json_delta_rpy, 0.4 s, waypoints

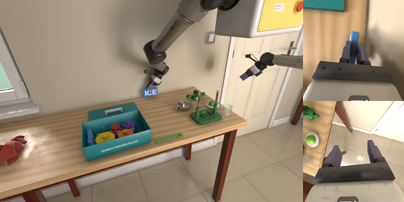R 238 -342 161, 61 21 -77, 32 -95 0, 70. L 563 255 89, 14 60 -79, 97 -23 0, 20. Base. Camera -473 706 568, 81 -36 -46, -43 -90 -5

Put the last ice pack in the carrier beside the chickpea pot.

{"right": {"position": {"x": -0.4, "y": 0.6, "z": -0.3}}, "left": {"position": {"x": -95.8, "y": 64.4, "z": 42.2}, "rotation": {"roll": -0.1, "pitch": 0.2, "yaw": -23.6}, "grip": 0.17}, "base": {"forward": 0.1, "left": 0.2, "turn_left": 0.0}}
